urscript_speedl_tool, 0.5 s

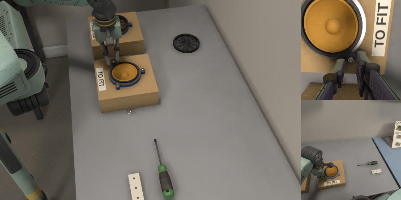R -131 760 833, 4 100 2, -98 4 -20, 19. Base. Camera 873, 0 77 64, 100 0 0

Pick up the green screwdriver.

speedl(in_tool([0.171, -0.037, -0.029, -0.01, -0.10, 0.00]), a=5)
rq_move(144)
set_base([0.000, 0.000, 0.000])
